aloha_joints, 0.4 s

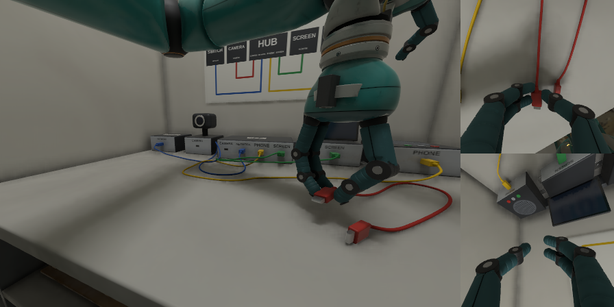R joints 147 34 -102 75 76 -73 -4, 682 13 1121, 77 -13 -63, 17 99 0, 20, tips 0 -19 145, 12 18 147, -12 18 147. L joints 115 55 -79 120 97 -84 155, 403 69 894, 0 0 -100, -42 -91 0, 9, tips 0 14 144, 12 -11 145, -12 -15 146. Torso joints 401. Base. Head 38 12. Camera 171 57 981, 77 60 -21, 62 -79 0
[2.010, 0.956, -1.384, 2.092, 1.695, -1.466, 2.706, 0.07, 0.000, 0.014, 0.144, 0.012, -0.011, 0.145, -0.012, -0.015, 0.146, 2.562, 0.585, -1.773, 1.311, 1.332, -1.274, -0.072, 0.16, 0.000, -0.019, 0.145, 0.012, 0.018, 0.147, -0.012, 0.018, 0.147, 0.401, 0.000, 0.000, 0.000, 0.664, 0.211]

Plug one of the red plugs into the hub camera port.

[2.019, 0.968, -1.368, 2.089, 1.714, -1.481, 2.624, 0.00, 0.000, -0.003, 0.136, 0.012, 0.002, 0.140, -0.012, -0.001, 0.140, 2.562, 0.585, -1.773, 1.311, 1.332, -1.274, -0.072, 0.16, 0.000, -0.019, 0.145, 0.012, 0.018, 0.147, -0.012, 0.018, 0.147, 0.401, 0.000, 0.000, 0.000, 0.663, 0.211]
